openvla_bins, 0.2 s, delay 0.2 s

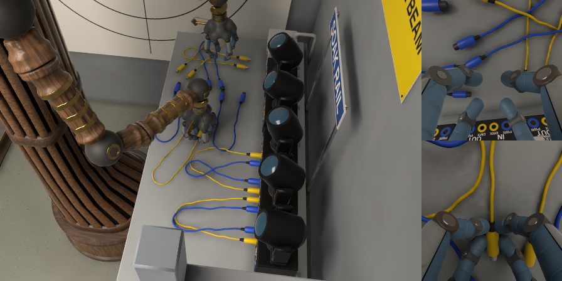R -47 -20 1684, -1 57 82, -39 -76 52, 20, tips 0 -17 176, 18 0 176, 3 23 176, -20 -2 177. L 47 -377 1759, 7 59 80, -48 -69 55, 43, tips 0 32 179, 31 0 178, 0 -31 178, -31 0 179. Base. Camera 1391, 2 -57 -82

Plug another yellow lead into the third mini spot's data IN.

132 120 113 128 134 134 7 128 128 128 128 128 128 128 128 128 128 129 128 128 128 128 128 128 128 56 128 128 128 128 128 128 128 128 128 128 128 128 128 128 128
